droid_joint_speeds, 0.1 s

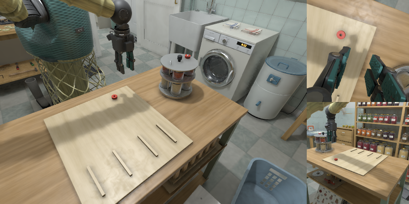R joints 128 35 50 112 115 66 76, 679 -120 182, 0 1 -100, 26 97 1, 40. Torso joints 632. Base. Camera 1171 -624 565, -41 64 -65, 82 57 3

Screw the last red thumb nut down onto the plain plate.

[-0.05, 0.32, -0.10, 0.29, -0.27, -0.06, -0.68, 0.64, 0.000, 0.000, 0.000, 0.00]
